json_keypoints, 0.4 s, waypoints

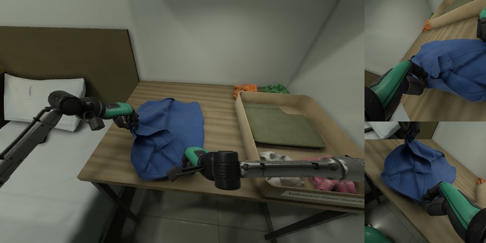R 382 -17 819, -4 17 -98, 98 22 0, 0, tips 15 49 121, 23 57 126, 3 58 126, -12 49 121, -28 51 109. L 520 192 883, 8 -8 -99, -74 66 -12, 0, tips 14 -50 120, 23 -58 126, 4 -59 126, -13 -53 122, -27 -54 110. Base. Head 0 35. Camera 153 0 1275, 72 0 -70, 0 -100 0
{"right": {"points": [386.9, -37.6, 936.7, 371.8, -19.0, 818.7, 391.3, -14.5, 818.6], "thumb": [14.6, 49.0, 121.5], "index": [22.6, 57.0, 126.1], "middle": [3.2, 58.0, 126.3], "ring": [-12.3, 49.3, 121.2], "little": [-27.6, 51.0, 109.1]}, "left": {"points": [510.0, 202.1, 1002.5, 512.7, 199.1, 882.2, 527.5, 185.8, 884.5], "thumb": [13.5, -50.4, 119.9], "index": [23.5, -57.7, 125.7], "middle": [4.3, -58.5, 125.7], "ring": [-12.9, -52.9, 121.9], "little": [-27.3, -54.0, 109.5]}, "base": [0.0, 0.0, 0.000], "head": [0.001, 0.618]}

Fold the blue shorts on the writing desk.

{"right": {"points": [387.5, -46.4, 938.5, 372.4, -27.9, 820.5, 391.9, -23.4, 820.4], "thumb": [17.1, 58.3, 117.4], "index": [20.4, 44.9, 121.3], "middle": [4.3, 50.7, 123.0], "ring": [-12.3, 49.7, 121.2]}, "left": {"points": [477.1, 244.0, 1018.1, 483.5, 233.3, 898.3, 495.4, 217.7, 902.0], "thumb": [19.7, -73.9, 105.6], "index": [19.4, -37.0, 116.0], "middle": [4.8, -47.8, 120.4], "ring": [-12.7, -52.2, 121.2], "little": [-27.4, -54.8, 109.5]}, "base": [-0.2, -0.1, 0.000]}
